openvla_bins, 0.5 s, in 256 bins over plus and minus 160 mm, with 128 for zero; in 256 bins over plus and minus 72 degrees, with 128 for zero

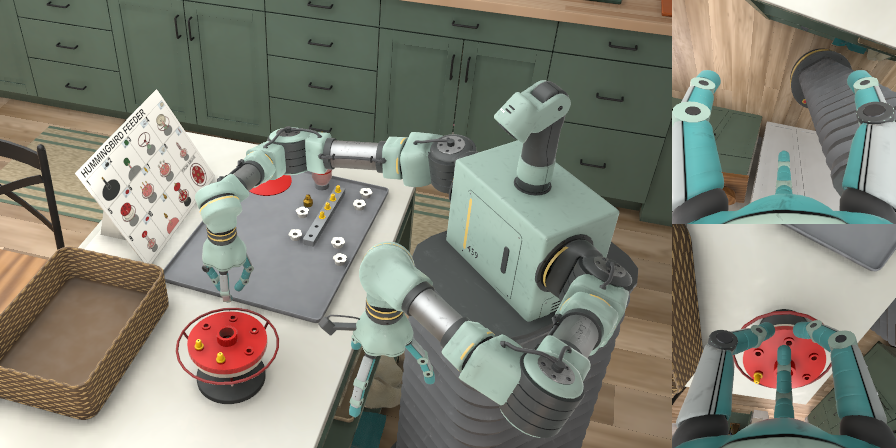R -231 140 1722, 0 76 64, 87 31 -37, 25, tips 0 -21 147, 18 10 147, -18 10 147. L 74 254 1341, -1 78 63, -47 -56 69, 142, tips 0 82 147, 71 -41 147, -71 -41 147. Base. Camera 1362, 1 -78 -63

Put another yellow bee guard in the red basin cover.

170 84 218 128 126 127 46 128 128 128 128 128 128 127 128 128 128 128 128 128 128 128 255 128 128 128 128 128 128 128 128 128 128 128 128
